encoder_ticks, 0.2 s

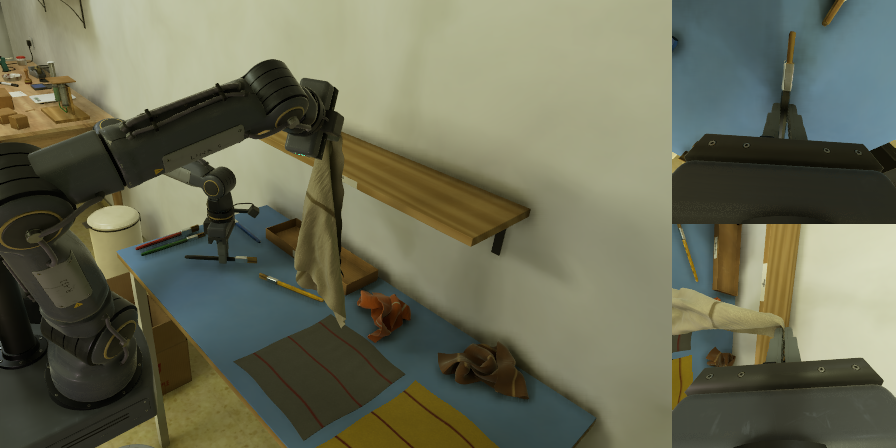R joints -26 -13 -27 85 10 53 -131, 469 -303 516, 80 38 -47, 42 20 88, 2. L joints 31 65 62 98 -78 78 16, 482 133 34, 0 -1 -100, -68 -73 1, 11. Torso joints 523. Base. Camera -74 -911 784, 60 64 -48, 75 -66 6
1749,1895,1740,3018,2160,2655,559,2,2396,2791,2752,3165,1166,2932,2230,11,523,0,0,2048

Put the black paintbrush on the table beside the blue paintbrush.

1749,1895,1740,3018,2160,2654,559,0,2400,2776,2769,3162,1182,2949,2198,0,523,0,0,2048
